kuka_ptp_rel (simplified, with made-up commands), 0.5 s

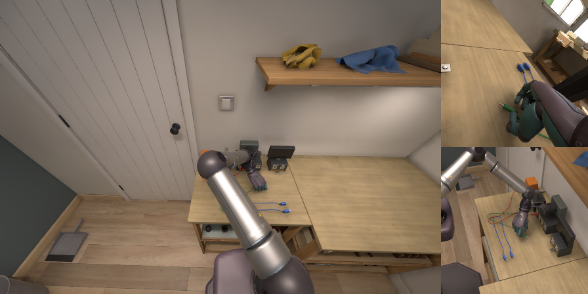R joints -35 74 -48 82 21 66 132, 520 -61 14, 9 -10 -99, -76 -65 0, 8, tips 17 30 106, 18 64 108, 6 43 74, -10 40 66, -22 39 59. Torso joints 691. Base. Camera 26 157 801, 73 2 -69, 3 -100 0

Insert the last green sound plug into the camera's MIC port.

PTP_REL {A1 0.20, A2 1.48, A3 0.61, A4 -0.55, A5 0.57, A6 -1.07, A7 0.87}
GRIP(8.8)
